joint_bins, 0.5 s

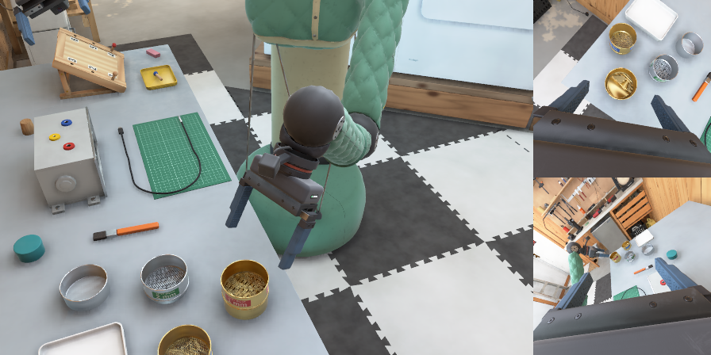R joints 13 81 -4 128 -94 32 27, 691 -382 1078, 75 58 -32, 45 -80 -38, 110. L joints 44 -5 -6 87 15 -100 162, 968 67 876, 46 -30 -84, -55 -83 0, 110. Torso joints 557. Camera 1461 191 1426, -75 -17 -64, -21 98 -1

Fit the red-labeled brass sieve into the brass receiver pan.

128 128 128 128 128 128 128 255 134 129 131 141 131 109 131 255 128
